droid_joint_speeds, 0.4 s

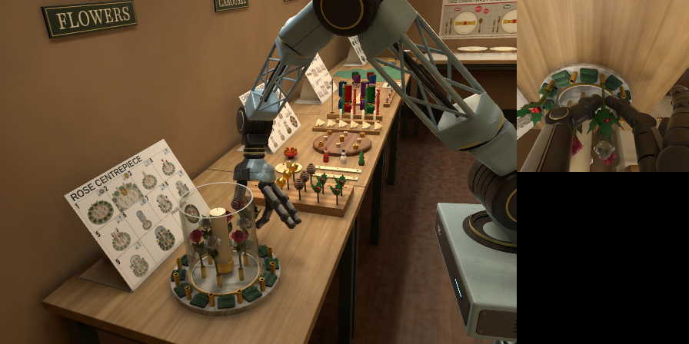R joints -9 36 -37 110 47 59 132, 643 -116 108, 0 34 -94, -99 13 4, 2, tips 0 -12 176, 30 116 164, 0 13 178, -30 117 163. Torso joints 453. Camera 377 817 692, 23 -88 -41, -97 -22 -7

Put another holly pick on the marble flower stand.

[0.04, 0.08, 0.05, 0.02, 0.07, -0.07, -0.08, 1.00, 0.000, 0.000, 0.000, 0.000, 0.000, 0.000, 0.000, 0.000, 0.000, 0.000, 0.000, 0.000, 0.000]
